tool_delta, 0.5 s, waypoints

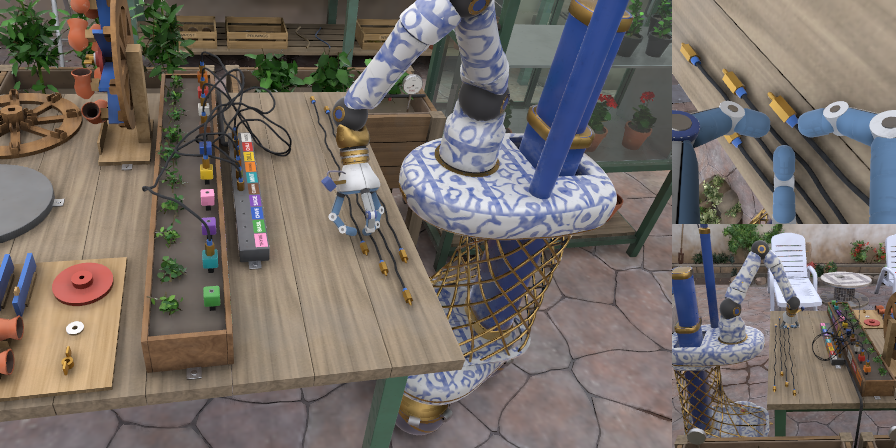R 127 775 926, 19 81 -56, -26 59 77, 25, tips 0 -21 133, 18 10 133, -18 10 133. Base. Camera 805, 6 63 77, 100 -9 0

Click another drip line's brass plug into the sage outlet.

R511492518476509515501t500500499i500500500m500501500 B500499500
